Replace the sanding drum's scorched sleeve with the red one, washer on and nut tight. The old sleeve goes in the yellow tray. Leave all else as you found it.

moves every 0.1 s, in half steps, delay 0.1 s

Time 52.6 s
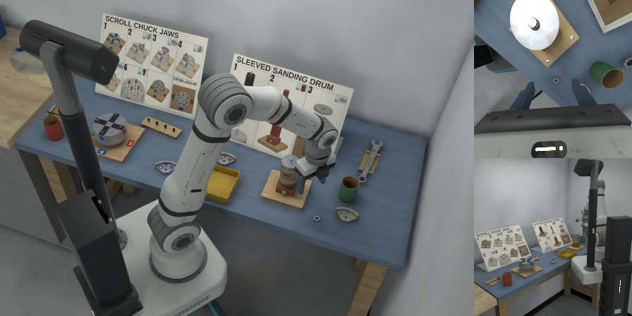C548 R561802494500600500589500546070e497686458

R449440565501560502500
R448466568501550502500
R455496560501538502500
R470526538500524500500
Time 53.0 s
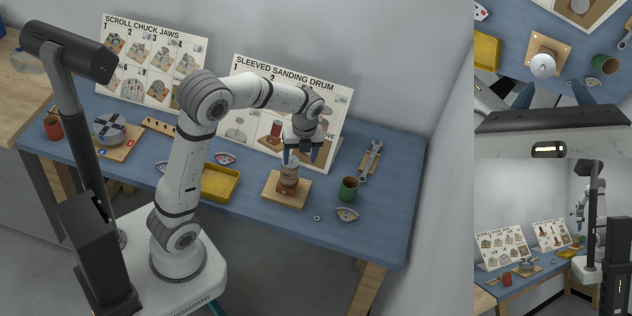C548 R551789507500600500600500506070e487683457

R488544515500512500500
R497544504
R500532500
hold
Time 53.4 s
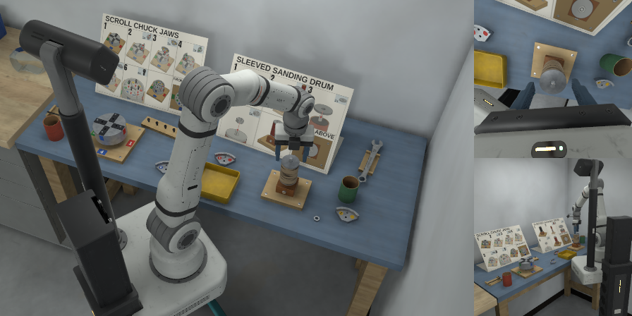C548 R547795512500600499600500495070e489685461

R499504498
R500500500
hold
R500500500500500500460
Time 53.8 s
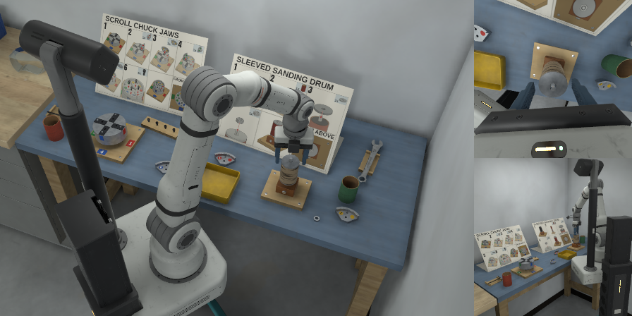C548 R547797512500600500600500495070e490685462

R500500500500500500460
R500500500500500500460
R500500500500500500460
R500500500500500500490
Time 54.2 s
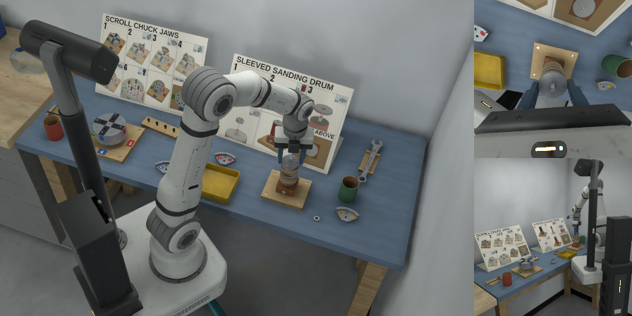C548 R547797512500600500600500495053e490685462

R500500500500500500490
R500500500500500500490
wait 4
R500482500
R496462502500502500500
R483446516500514500500
R467444531500530500500
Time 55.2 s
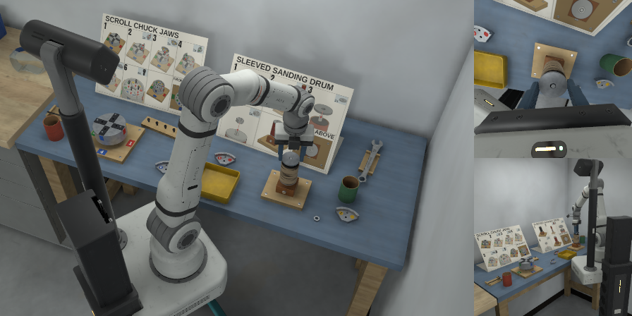C548 R547793512500600500600500493053e488684461

R444458552500546500500
R428480565501558502500
R427520568501568502500
R434554564503574501500
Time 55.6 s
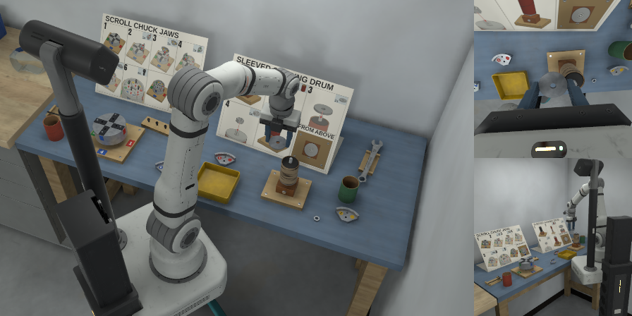C548 R535786523500600500592500460052e483683460

R443582555501578502500
R449592545501580502500
R459600538500576500500
R468604530502572499500
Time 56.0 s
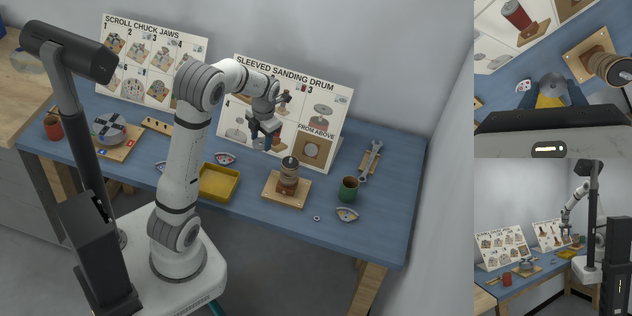C548 R524802534500600499558500419052e485686470

R481600519502562499500
R489592508503552501500
R496580502501538502500
R498568501500526500500
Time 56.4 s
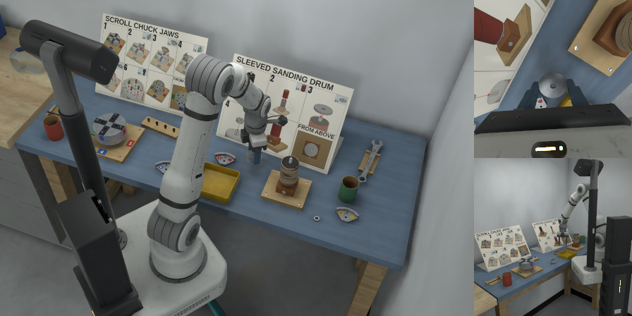C548 R520822537500600500521500402052e489692483

R500554500500514500500
R499540498
R499522498
hold
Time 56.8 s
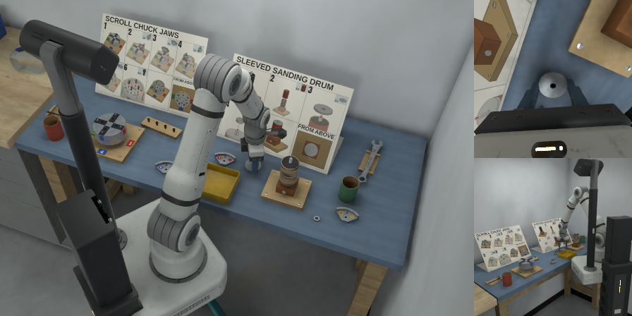C548 R520832537500600500512500401052e494697490

hold
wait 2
R500500500
R500504500
R500506500
